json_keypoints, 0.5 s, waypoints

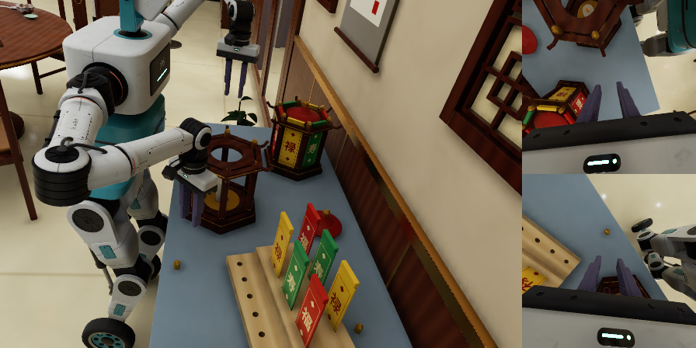R 303 -293 147, 0 1 -100, -81 59 1, 35. L 350 150 328, 0 0 -100, -99 13 0, 35. Base. Camera 431 -1027 834, 4 82 -57, 99 5 15
{"right": {"points": [303.1, -294.6, 267.1, 324.8, -309.4, 146.9, 280.8, -277.2, 147.4]}, "left": {"points": [349.6, 150.6, 447.9, 323.0, 153.8, 327.8, 377.1, 146.7, 328.0]}, "base": [0.0, 0.0, 0.000]}

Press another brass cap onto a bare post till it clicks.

{"right": {"points": [283.1, -345.0, 172.7, 306.5, -359.4, 52.7, 260.1, -330.8, 52.6]}, "left": {"points": [349.6, 150.5, 447.8, 323.0, 153.8, 327.7, 377.0, 146.8, 327.9]}, "base": [0.0, -0.1, 0.000]}
